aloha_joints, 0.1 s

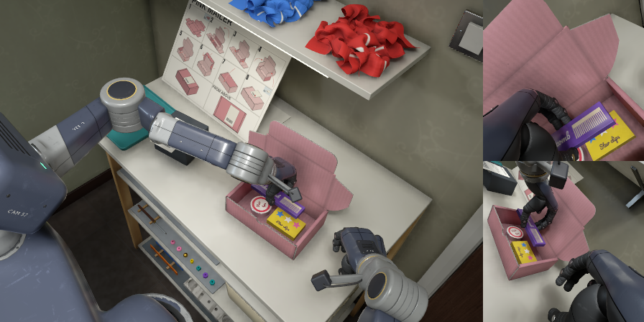R joints 81 73 -67 99 98 -72 -27, 477 -314 156, 15 14 -98, 76 62 20, 32, tips 15 23 124, 24 70 126, 6 70 125, -10 40 67, -22 39 59. L joints -3 91 -91 72 55 -81 79, 553 -100 101, 1 0 -100, -100 0 -1, 31, tips 15 -23 124, 23 -69 125, 6 -69 125, -10 -43 56, -22 -42 51. Torso joints 463. Base. Camera 14 -400 925, 52 40 -76, 65 -76 4
[-0.057, 1.592, -1.580, 1.264, 0.955, -1.416, 1.370, 0.33, 0.015, -0.023, 0.124, 0.023, -0.069, 0.125, 0.006, -0.069, 0.125, -0.010, -0.043, 0.056, -0.022, -0.042, 0.051, 1.413, 1.267, -1.162, 1.723, 1.709, -1.248, -0.475, 0.33, 0.015, 0.023, 0.124, 0.024, 0.070, 0.126, 0.006, 0.070, 0.125, -0.010, 0.040, 0.067, -0.022, 0.039, 0.059, 0.463, 0.000, 0.000, 0.000]

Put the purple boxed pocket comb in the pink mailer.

[-0.066, 1.583, -1.612, 1.248, 0.954, -1.391, 1.390, 0.17, 0.016, -0.034, 0.122, 0.023, -0.064, 0.124, 0.006, -0.064, 0.124, -0.010, -0.042, 0.056, -0.021, -0.042, 0.051, 1.412, 1.269, -1.161, 1.722, 1.710, -1.249, -0.474, 0.33, 0.015, 0.023, 0.124, 0.024, 0.070, 0.126, 0.007, 0.069, 0.125, -0.010, 0.040, 0.067, -0.022, 0.039, 0.059, 0.462, 0.000, 0.000, 0.000]
